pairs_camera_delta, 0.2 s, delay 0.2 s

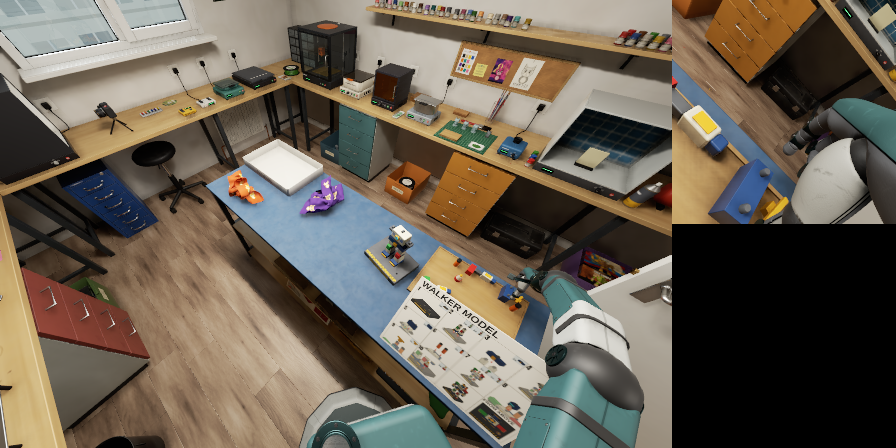R 670 237 834, 0 69 73, 64 -56 53, 52, tips 15 1 125, 15 92 125, 6 44 74. Base. Head 77 52. Camera 1688, 0 -62 -79

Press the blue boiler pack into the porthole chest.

position x=+0 y=+24 z=+28 rotation rx=-0.1 ry=+0.3 rz=+0.0 grip=-1 thumb thumb_x=+1 thumb_y=+0 thumb_z=+0 index index_x=+0 index_y=+0 index_z=+0 middle middle_x=+0 middle_y=+0 middle_z=+0 | base forward=+0 left=+0 turn_left=+0.0 | head pan=+0.0 tilt=+0.1
